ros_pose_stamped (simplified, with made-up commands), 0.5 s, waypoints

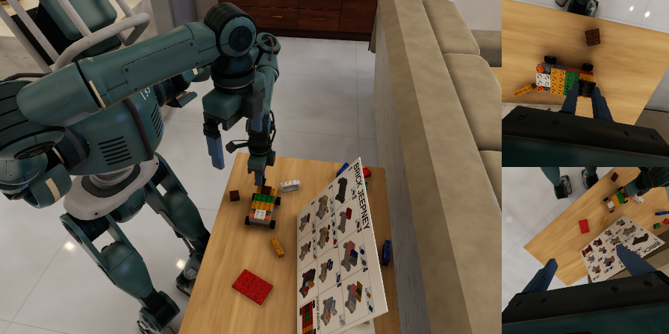R 416 15 506, 0 0 -100, 0 100 0, 110. L 292 269 113, 0 0 -100, -33 94 0, 25. Base. Camera 723 -373 929, -42 58 -70, 83 56 -3
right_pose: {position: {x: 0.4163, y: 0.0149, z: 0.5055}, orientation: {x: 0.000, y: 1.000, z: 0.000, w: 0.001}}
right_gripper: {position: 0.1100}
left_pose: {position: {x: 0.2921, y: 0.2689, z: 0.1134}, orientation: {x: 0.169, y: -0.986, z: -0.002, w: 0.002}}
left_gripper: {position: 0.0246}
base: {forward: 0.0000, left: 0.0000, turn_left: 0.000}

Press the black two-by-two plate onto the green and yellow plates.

right_pose: {position: {x: 0.4165, y: 0.0147, z: 0.5050}, orientation: {x: 0.000, y: 1.000, z: 0.000, w: 0.000}}
left_pose: {position: {x: 0.3263, y: 0.2322, z: 0.0904}, orientation: {x: 0.182, y: -0.983, z: 0.000, w: -0.001}}
left_gripper: {position: 0.0000}
base: {forward: 0.0001, left: 0.0000, turn_left: 0.000}
